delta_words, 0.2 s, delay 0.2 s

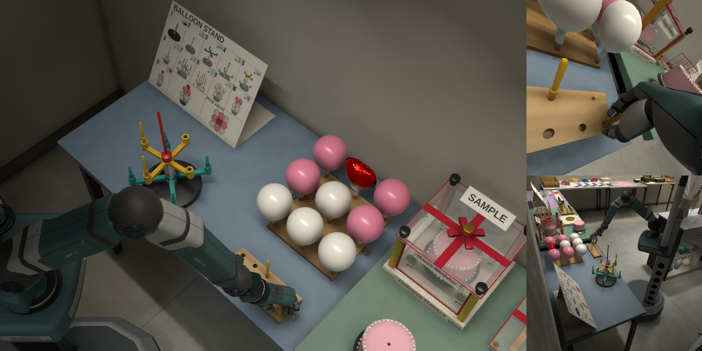R 50 1544 674, -3 100 0, 100 3 5, 17, tips 15 30 124, 21 62 125, 4 62 126. Base. Camera 1597, 1 82 58, 100 -1 0

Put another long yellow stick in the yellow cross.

R right 0 tipaway 0 close 10t500504500i500494500m500494500
